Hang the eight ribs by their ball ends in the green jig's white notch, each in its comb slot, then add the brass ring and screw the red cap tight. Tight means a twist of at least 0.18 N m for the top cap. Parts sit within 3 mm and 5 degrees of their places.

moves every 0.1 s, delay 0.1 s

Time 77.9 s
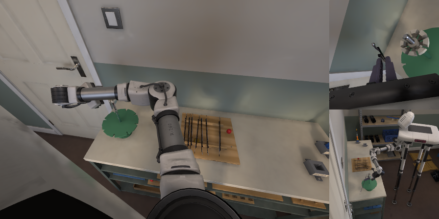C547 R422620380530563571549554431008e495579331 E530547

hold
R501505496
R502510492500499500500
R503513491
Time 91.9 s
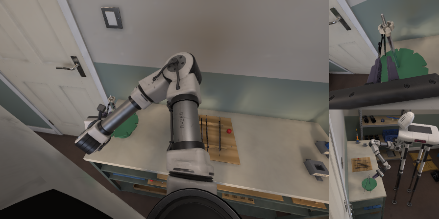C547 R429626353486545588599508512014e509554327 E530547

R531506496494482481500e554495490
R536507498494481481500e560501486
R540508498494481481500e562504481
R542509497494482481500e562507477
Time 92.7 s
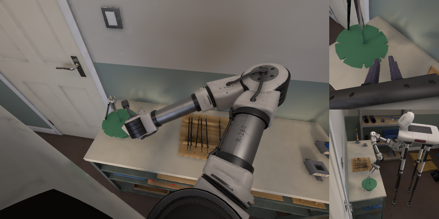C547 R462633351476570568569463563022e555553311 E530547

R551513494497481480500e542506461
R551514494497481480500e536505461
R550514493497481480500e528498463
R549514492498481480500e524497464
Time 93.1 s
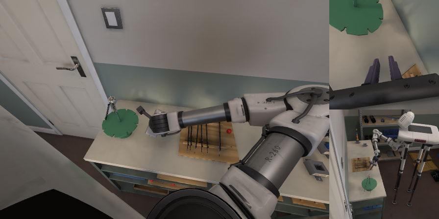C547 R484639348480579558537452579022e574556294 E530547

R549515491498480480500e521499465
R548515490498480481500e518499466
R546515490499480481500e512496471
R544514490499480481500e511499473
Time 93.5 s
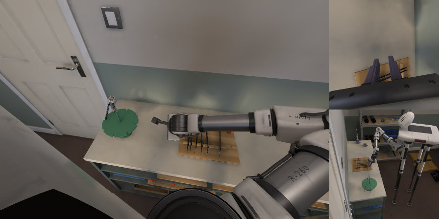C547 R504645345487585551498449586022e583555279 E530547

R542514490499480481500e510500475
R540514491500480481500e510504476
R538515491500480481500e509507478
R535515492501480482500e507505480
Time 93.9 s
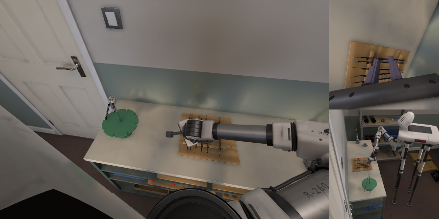C547 R522651341497587548460455580022e588555267 E530547

R532514493501479482500e506505482
R530514493501479482500e505505484
R528514495501479482500e505509486
R525514497501479483500e505510487
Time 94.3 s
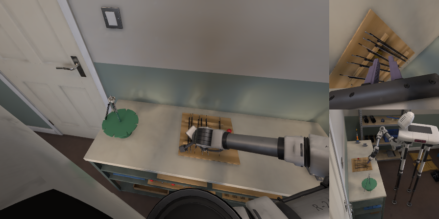C547 R534656338504587550431466564022e591557259 E530547

R522514498502479483500e506514486
R519515500502479484500e507520484
R515514502502480485500e506522486
R511511503502482487500e504519489
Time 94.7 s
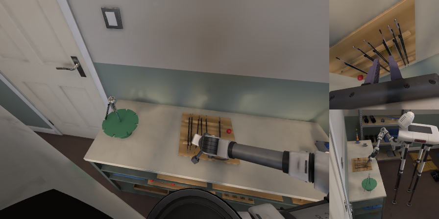C547 R545664337509583554407488535022e593564253 E530547

R507508503501487490500e503515493
R504506503501492494500e502512495
R502503502501495497500e501507496
hold
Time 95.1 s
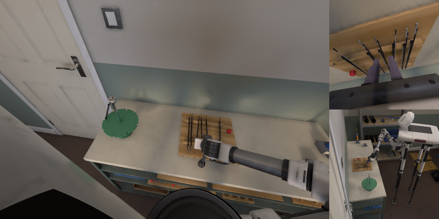C547 R548667339510581558402499518022e595570249 E530547

hold
hold
hold
R503506508
R505511515
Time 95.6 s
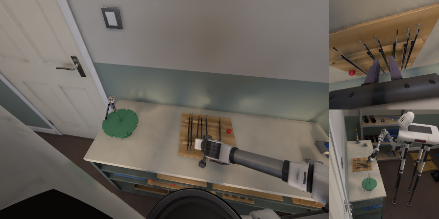C547 R548667339510581558401500517022e595571249 E530547

R504512514e500515508
R502510508e500518502
R501507504e502518498
R500504502e501515497
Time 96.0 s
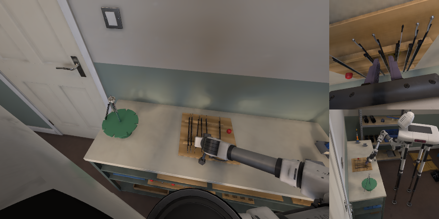C547 R549671344510581558401500517022e595576252 E530547

hold
hold
R501501500
R501500500500500500478
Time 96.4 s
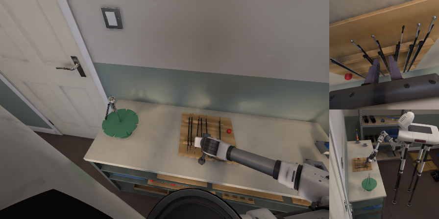C547 R549672344510581558401500517022e595580251 E530547

R500500500
hold
hold
hold
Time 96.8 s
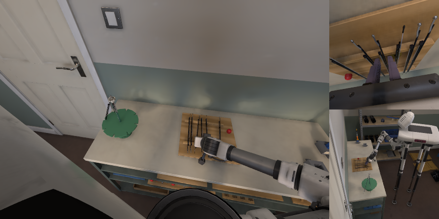C547 R549672344510581558401500517011e595580251 E530547

hold
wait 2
R500492500
R499482500499502500500
R494473499497508504500
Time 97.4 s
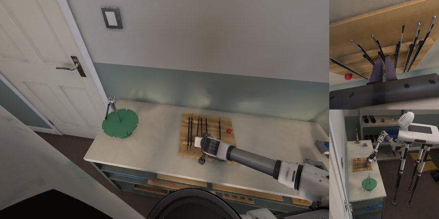C547 R549671344510581558401500517008e595579250 E530547

R486468499495515510500
R477466498494520513500
R469466497493521514500
R464468496492522514500
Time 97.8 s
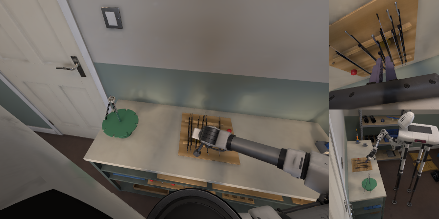C547 R544658344510586551407490536008e594571254 E530547

R460469496492522515500
R457471495492521515500
R456472495492521516500
R454473495492521516500
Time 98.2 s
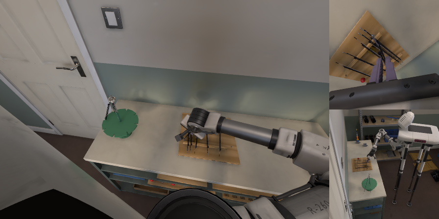C547 R527645342505592538427478565008e592568264 E530547

R453475495493521516500
R451476495493521516500
R451477495492521516500
R450479495492521517500
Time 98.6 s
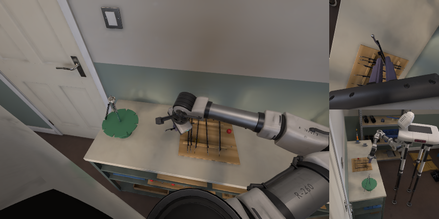C547 R507634339493596527457472586008e588569275 E530547

R449480496492520517500
R449481496492520517500
R449482496492520517500
R449484497493520518500
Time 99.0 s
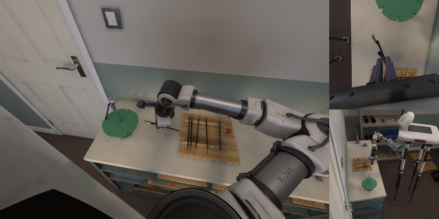C547 R485625337477595520491478597008e582571288 E530547

R449486499493520518500
R450488500493520518500
R451489501493520518500
R452491502493520519500
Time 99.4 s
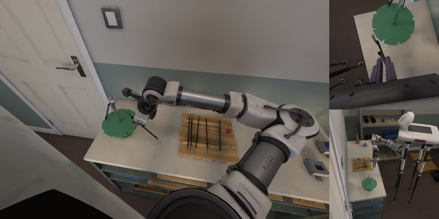C547 R464619336459589519524491597008e575574299 E530547

R453493504493519519500
R455495506493519519500
R457497508493519519500e478528518
R460500511493519519500
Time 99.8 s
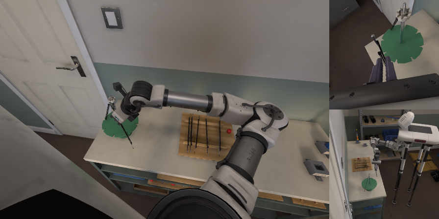C547 R443616338442578524551511586008e566581307 E530547

R463503514494519519500
R467506519494519519500
R471509522494519519500
R478511523495517517500
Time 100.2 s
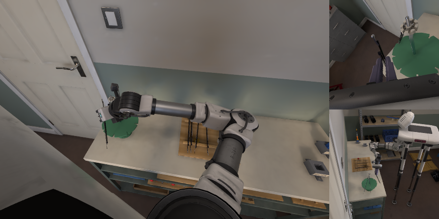C547 R427616344431563535566535567008e557596313 E530547

R485511522496514514500
R492509517497510510500
R496506511498506506500e495515496
R499503505
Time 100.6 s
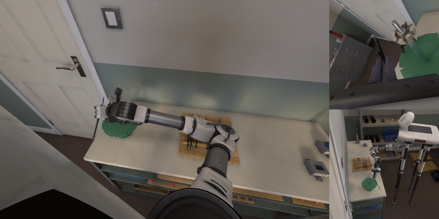C547 R420621352427551546568553550008e550614312 E530547

R500501502500501500500
hold
hold
R502506501
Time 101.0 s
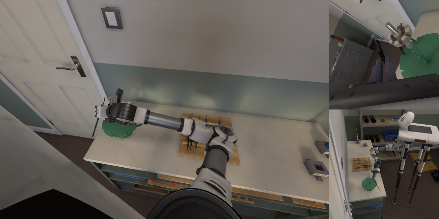C547 R420622354427550547569555548008e549615311 E530547

R504511501
R505510502500501500500
R504506502
R503504502
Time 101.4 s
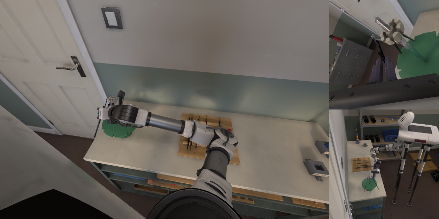C547 R421625354428550548569555547008e550617310 E530547

R504503503
R505501503
R505501503501500499500
R504502503502500497500
